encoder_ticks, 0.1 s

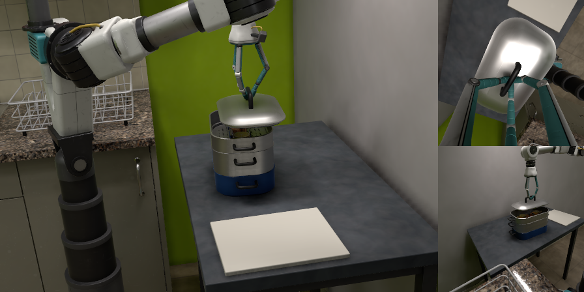R joints 117 44 -109 103 -73 86 81, 475 -140 1101, 0 -1 -100, -90 43 -1, 0, tips 0 -8 198, 3 2 199, -4 3 199. Torso joints 399. Base. Camera -254 -1407 1527, 41 83 -37, 88 -47 -7
3379,2544,812,3219,1222,3030,2969,0,0,-8,198,3,2,199,-4,3,199,399,0,0,2048

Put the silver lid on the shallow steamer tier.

3376,2508,815,3232,1232,3009,3018,17,0,7,192,-17,-10,189,15,-9,188,398,0,0,2048
